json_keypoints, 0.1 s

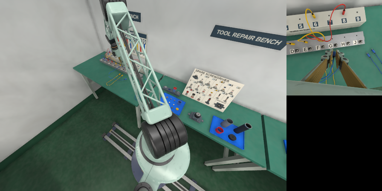R 822 -581 957, -6 -21 -98, -96 27 0, 12. Base. Camera 23 147 1648, 36 -52 -78, -82 -57 0
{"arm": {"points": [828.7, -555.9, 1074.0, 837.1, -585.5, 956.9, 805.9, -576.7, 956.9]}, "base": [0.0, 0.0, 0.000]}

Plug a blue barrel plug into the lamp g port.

{"arm": {"points": [822.9, -590.0, 1076.3, 828.5, -604.6, 956.9, 810.0, -597.0, 956.8]}, "base": [0.1, 0.0, 0.000]}
